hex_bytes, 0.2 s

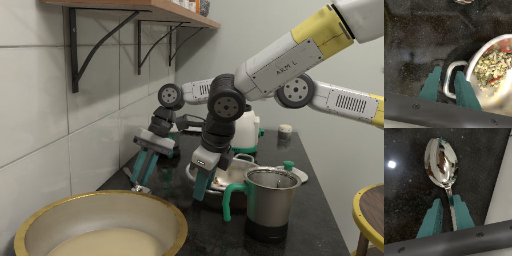R -136 411 922, -33 91 -27, -85 -41 -34, 21. L 42 350 739, -12 93 36, 47 -26 84, 26. Camera 1307, 1 26 97, 100 -5 0

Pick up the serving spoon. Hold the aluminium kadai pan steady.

7FF804804800800800FF77FB8037FC80380B805FF5
